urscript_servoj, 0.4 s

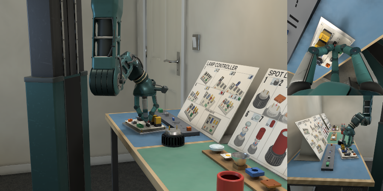R joints -96 -18 124 -34 -78 -129, 122 246 56, 4 4 -100, -72 -69 -6, 2, tips 0 -12 152, 7 4 149, -7 4 151. Torso joints 744. Base. Camera 508 -1041 378, -29 94 -17, 96 29 -1
servoj([-1.6749, -0.3162, 2.1664, -0.5888, -1.3640, -2.2559])
rq_move(252)
set_thumb([0.000, -0.012, 0.152])
set_index([0.007, 0.004, 0.149])
set_middle([-0.007, 0.004, 0.151])
set_torso([0.744])
set_base([0.000, 0.000, 0.0000])

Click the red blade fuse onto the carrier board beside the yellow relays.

rq_move(255)
set_thumb([0.000, 0.006, 0.142])
set_index([-0.009, -0.005, 0.138])
set_middle([0.011, -0.006, 0.137])
set_base([0.000, 0.000, 0.0002])
